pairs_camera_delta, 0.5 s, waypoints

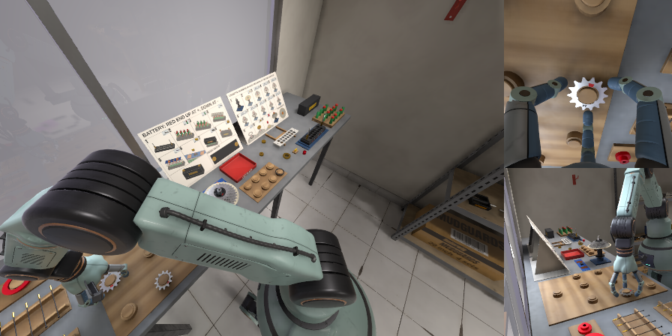R -455 358 555, 0 67 74, -92 28 -26, 69, tips 0 -43 147, 37 21 147, -37 21 146. Base. Camera 673, 0 -67 -74

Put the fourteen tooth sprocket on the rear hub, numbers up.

position x=+0 y=+0 z=+0 grip=-26 thumb thumb_x=+0 thumb_y=+9 thumb_z=-1 index index_x=-8 index_y=-5 index_z=-1 middle middle_x=+8 middle_y=-5 middle_z=+0
